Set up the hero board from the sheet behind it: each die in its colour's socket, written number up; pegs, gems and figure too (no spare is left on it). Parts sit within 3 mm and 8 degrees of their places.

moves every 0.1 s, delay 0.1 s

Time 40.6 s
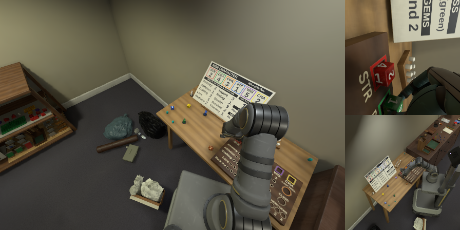C553 R608672328547573450574499567010t513523604i513553605m506537553e556568297

R500506500
R500505500
hold
R501501500
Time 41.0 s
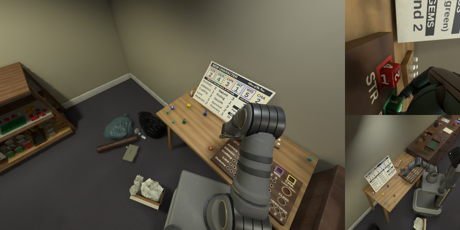C553 R608674328547573450574499567010t513523604i513553605m506537553e556569297

hold
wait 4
R501500499t502511497i501490497m500501499
hold
hold
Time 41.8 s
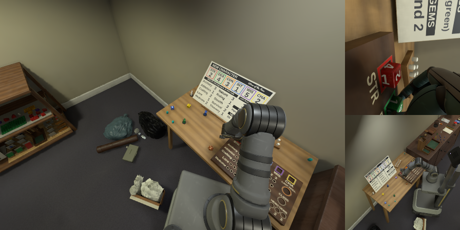C553 R609674328547573450574499567010t513523604i513553605m506538553e556569298

hold
Rt501508498i501493498
Rt500503499i500497499
Rt500499500i500501500
Rt500499500i500501500
Rt500498500i500502500
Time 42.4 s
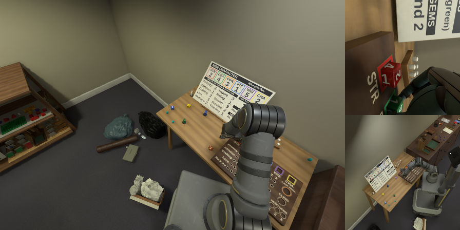C553 R609674327547573450574499567012t513522604i513554605m506538553e556569297

Rt500497500i500502500
Rt500494500i500506500m500499502
Ri500506500m500499505
Rm500498506
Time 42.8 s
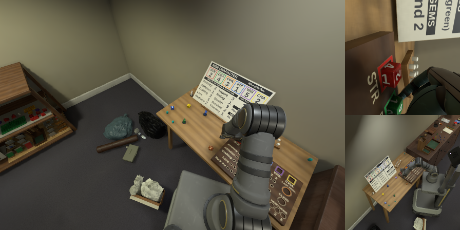C553 R609674327547573450574499567019t513517604i513560605m506537555e556569298

Rt500498500m499499506
R500498500t499500500m499500505
R500492500
R500483501t500501500m500500502
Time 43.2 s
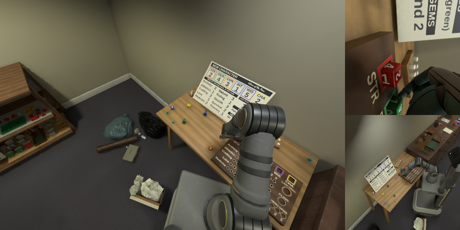C553 R609674327547573450574499567021t513516604i513562605m505536561e556569297

R497470504
R493461510499501500500
R483464524499503500500
R474474537499505500500
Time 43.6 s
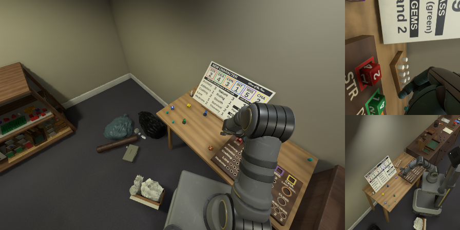C553 R606663330547572449574499567020t513517604i513562605m505536562e555563292

R466486547499506500500
R462494552499506500500
R461498553499506500500
R461501553499506500500
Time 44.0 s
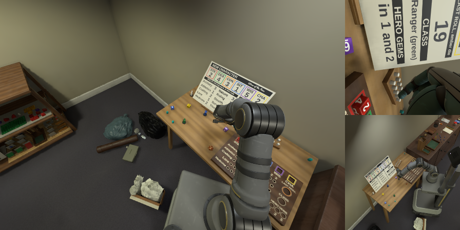C553 R595659346543572445579500562020t513517604i513562605m505536562e551569298

R463506551499506500500
R465513548499506500500
R474524536
R484532522500503500500
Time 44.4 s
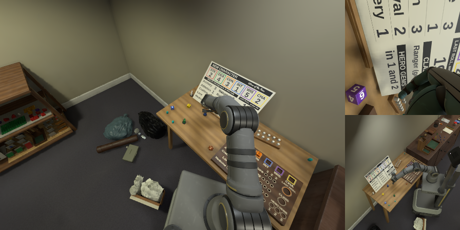C553 R583663361539571441583500556020t513517604i513562605m505536562e547584307

R493532510
R498526503
R500516501
hold
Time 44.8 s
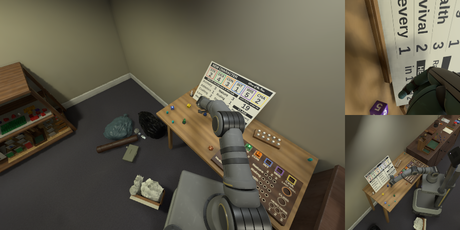C553 R581672364539571441584500555020t513517604i513562605m505536562e546593310

hold
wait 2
R502503497500498500500
R503507493500497500500
R505511490e504496499
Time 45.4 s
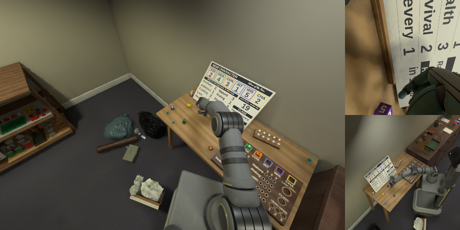C553 R581673364539571441583500556020t513517604i513562605m505536562e546593310

R507513488500498500500e505497499
R507512489e505499500
R506510491
R504506494
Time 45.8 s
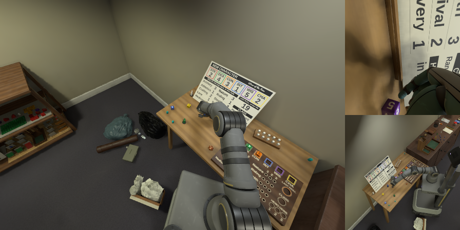C553 R583677360541571442582500558020t513517604i513562605m505536562e547592310

hold
hold
hold
hold
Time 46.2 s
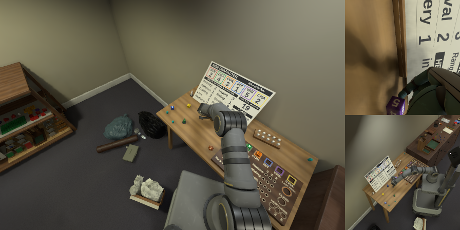C553 R584678359541571442582500558020t513517604i513562605m505536562e548592310

Rt500504500i500495500
hold
Rt500504500i500495500
Rt500504500i500495500
Ri500495500
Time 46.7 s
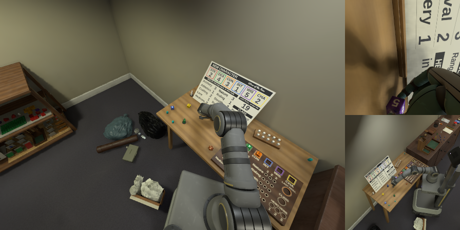C553 R584678359541571442582500558013t513521604i513557605m505536562e548592310

Rt500503500i500495500
Rt500499500i500499500
Rt500504499i500496498
Rt500508498i501492497m500500498
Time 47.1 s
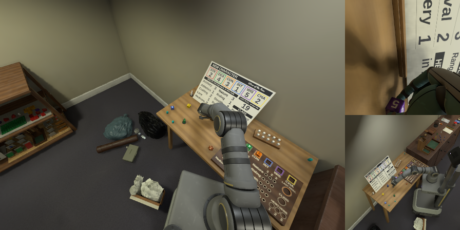C553 R584678359541571442582500558011t513522604i513554605m505536562e548592310

Rt501511497i502490497m500500497
R501495500
R501488500i501491498m500500497
R501475500m500500497
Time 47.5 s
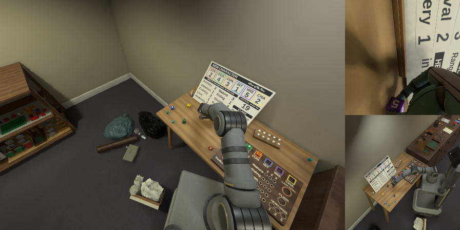C553 R584678359541571442582500558009t513523604i514553605m505536559e548592310

R502461499501502500500
R505455495502506501500m500500497
R510458490505513503500
R514468486508518505500
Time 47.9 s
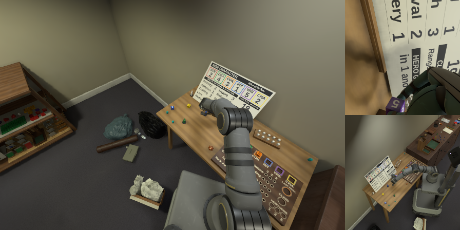C553 R585665358537573442585500553009t513524604i513553605m505537555e549582306

R516479484510521505500m500500498
R516487483511522504500
R516493482511523503500
R517496482511523503500m500501499
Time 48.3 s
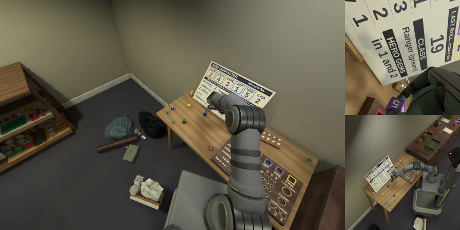C553 R589660353519581444595499531009t513524604i513553605m505537554e553576303

R517498482511523503500
R517499482511523502500
R516499482511523501500
R516499482512523500500
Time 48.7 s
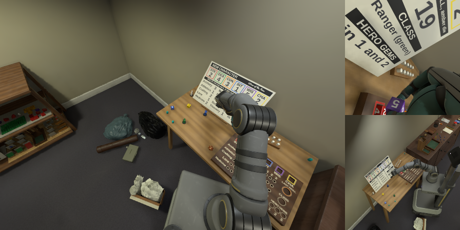C553 R593659348505587451600499509010t513524604i513553605m505537553e556574302

R515499482512522499500e512490490
R516499481512522498500
R515499481511522498500
R515499482511523497500
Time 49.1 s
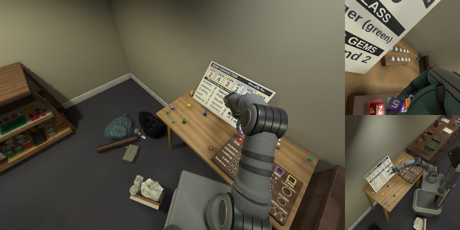C553 R599659342494594465598499481010t513524604i513553605m505537553e560570298

R515499481511523496500
R515499482511523495500
R514499481510522495500
R514499481510522495500
